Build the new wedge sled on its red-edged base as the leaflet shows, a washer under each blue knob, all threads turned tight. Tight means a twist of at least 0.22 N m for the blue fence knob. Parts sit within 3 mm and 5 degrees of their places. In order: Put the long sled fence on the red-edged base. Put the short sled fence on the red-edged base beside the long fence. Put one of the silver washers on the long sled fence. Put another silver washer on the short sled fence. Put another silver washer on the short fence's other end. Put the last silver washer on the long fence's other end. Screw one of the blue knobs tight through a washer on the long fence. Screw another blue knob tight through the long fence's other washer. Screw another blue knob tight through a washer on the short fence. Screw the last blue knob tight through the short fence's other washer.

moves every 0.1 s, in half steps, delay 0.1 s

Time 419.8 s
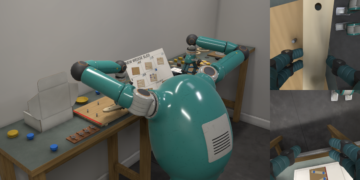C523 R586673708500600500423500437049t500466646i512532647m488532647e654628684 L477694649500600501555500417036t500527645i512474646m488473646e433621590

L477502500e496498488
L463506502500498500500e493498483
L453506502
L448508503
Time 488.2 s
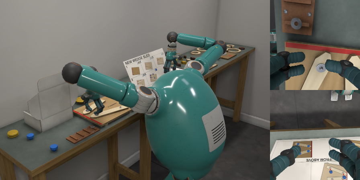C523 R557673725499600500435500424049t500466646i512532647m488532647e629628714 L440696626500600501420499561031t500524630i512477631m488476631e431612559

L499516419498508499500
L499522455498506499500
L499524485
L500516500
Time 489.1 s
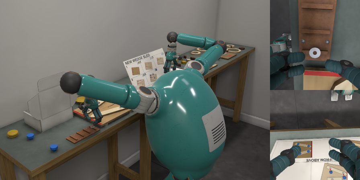C523 R557673725500600500435500424049t500466646i512532647m488532647e629628714 L439701612500600500424500565031t500524630i512477631m488476631e432616542

L500530500
L500528500
L500524500
L498520499
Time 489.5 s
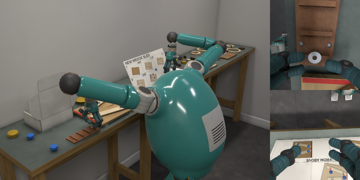C523 R557673725500600500435500424049t500466646i512532647m488532647e629628714 L439707612501600500424500565031t500524630i512477631m488476631e431618544

L498512499
hold
hold
Lt500494500i500506499m500505499
hold
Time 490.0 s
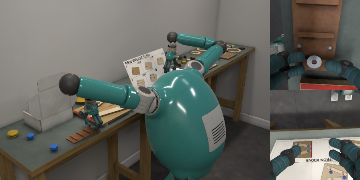C523 R557673725500600500435500424049t500466646i512532647m488532647e629628714 L439710612500600500424500565030t500524629i512477631m488476631e430619544

Lm500505500
Li500505500m500505500
Lt500498500i500505500m500505500
Li500505500m500505500
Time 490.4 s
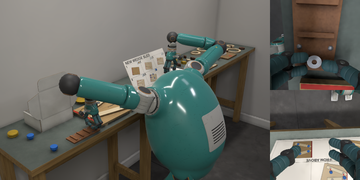C523 R557673725500600500435500424049t500466646i512532647m488532647e629628714 L439710612500600500424500565019t500518629i512483630m488482631e430619544

Lt500497500i500505500m500505500
Lt500501500i500501500m500501500
L500502500t500499499i500501499m500501499
Lt500498498i500502498m500502498
hold
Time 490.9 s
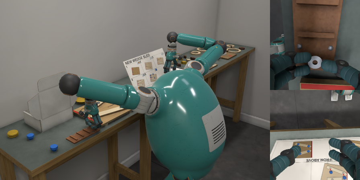C523 R557673725500600500435500424049t500466646i512532647m488532647e629628714 L439710612500600500424500565015t500518629i512486631m488485631e430619544

Lt500496499i500503499m500503499
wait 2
L500488500
L502472501e508486496
L507448509e513472500
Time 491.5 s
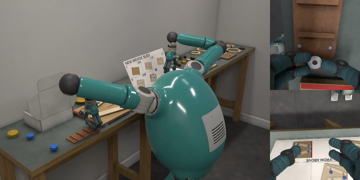C523 R557673726500600500435500424049t500466646i512532647m488532647e629628714 L439709612500600500424500565015t500518630i512486631m488485631e430619544

L519434524499504502500e509470510
L541446557499508502500e500468553
L563470586498512499500e494470600
L574488601498514499500e498474625
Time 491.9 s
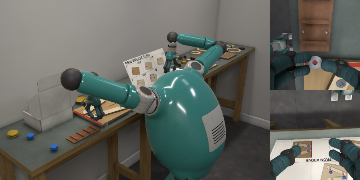C523 R557672725500600500435500424049t500466646i512532647m488532647e629628714 L444697617499600501426499567015t500518630i512486631m488485631e432613548

L578496602500514500500e507480628
L577498600503514499500e517488625
L575500599501514498500e524494621
L576502602501514498500e533500620
